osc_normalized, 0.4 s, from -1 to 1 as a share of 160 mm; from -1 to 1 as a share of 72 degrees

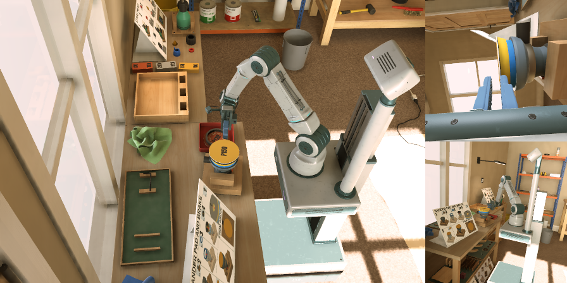R 410 -90 177, 15 99 -2, 0 -2 -100, 12. Base. Camera 578 1077 1530, -6 -64 -77, -100 7 2

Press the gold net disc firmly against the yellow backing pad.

[0.022, 0.109, 0.011, 0.000, 0.000, 0.000, 0.78, 0.000, 0.000, 0.000]
